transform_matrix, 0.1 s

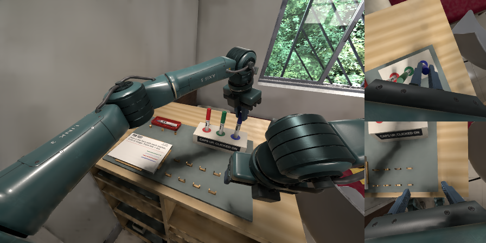R 340 -88 120, 38 1 -92, 0 -100 -1, 79. L 590 -97 162, 26 -26 -93, -72 -70 -1, 16. Base. Camera 116 19 425, 81 18 -55, 22 -98 0
right matrix: 0.924 -0.003 0.382 0.340 -0.006 -1.000 0.008 -0.088 0.382 -0.010 -0.924 0.120; gripper: 0.079
left matrix: 0.645 -0.718 0.262 0.590 -0.669 -0.696 -0.260 -0.097 0.369 -0.007 -0.929 0.162; gripper: 0.016
base: 0.000 0.000 0.000

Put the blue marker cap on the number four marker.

right matrix: 0.924 -0.003 0.383 0.340 -0.006 -1.000 0.008 -0.088 0.382 -0.010 -0.924 0.121
left matrix: 0.646 -0.717 0.261 0.590 -0.668 -0.697 -0.261 -0.097 0.370 -0.006 -0.929 0.150; gripper: 0.038
